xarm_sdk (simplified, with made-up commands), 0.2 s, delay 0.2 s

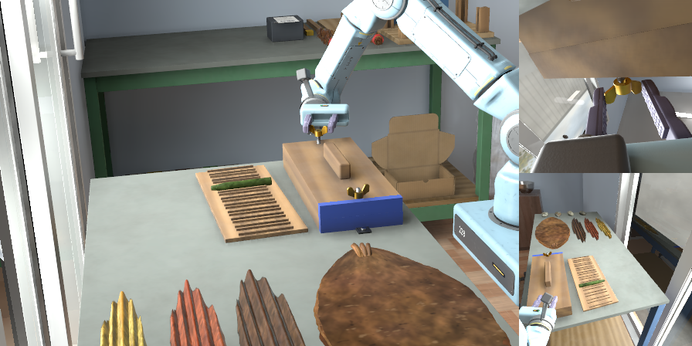R 457 -240 87, 34 93 -10, -94 35 1, 40. Camera 813 1495 627, -13 -93 -34, -99 16 -5
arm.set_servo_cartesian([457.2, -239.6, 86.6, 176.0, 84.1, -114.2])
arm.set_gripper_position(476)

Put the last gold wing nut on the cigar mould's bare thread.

arm.set_servo_cartesian([457.2, -239.6, 81.6, 176.3, 83.9, -113.8])
arm.set_gripper_position(380)
